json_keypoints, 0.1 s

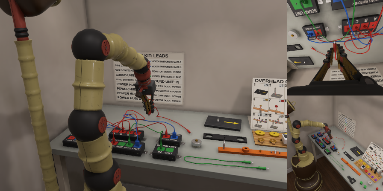R 537 25 993, 36 1 -93, -3 100 0, 11. Base. Camera -564 -446 1489, 86 40 -33, 41 -91 -4
{"arm": {"points": [494.0, 24.7, 1105.0, 537.1, 10.3, 992.9, 536.1, 40.7, 992.7]}, "base": [0.0, 0.0, 0.000]}

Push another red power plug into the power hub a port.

{"arm": {"points": [454.3, 60.4, 1101.8, 504.3, 51.2, 992.3, 502.2, 78.9, 992.5]}, "base": [0.0, -0.1, 0.000]}
